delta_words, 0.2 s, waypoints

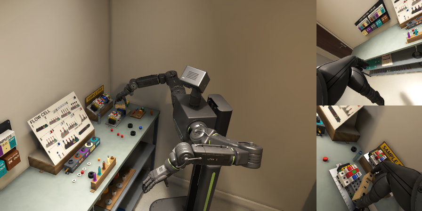R -212 1051 1821, 0 100 0, -100 0 -1, 52, tips 12 -5 104, 12 83 106, 5 37 53, -9 36 47, -18 35 43. L 60 842 798, 0 100 0, 98 0 21, 81, tips 13 10 103, 18 -89 104, 3 -90 105, -11 -90 102, -24 -88 86. Base. Camera 1193, 4 49 87, 100 -8 0

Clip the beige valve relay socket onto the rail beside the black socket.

R right 9 down 23 away 71 cw 15 close 15t501520502i500483503m500500500r500500500l500500500 L right 0 B500500500
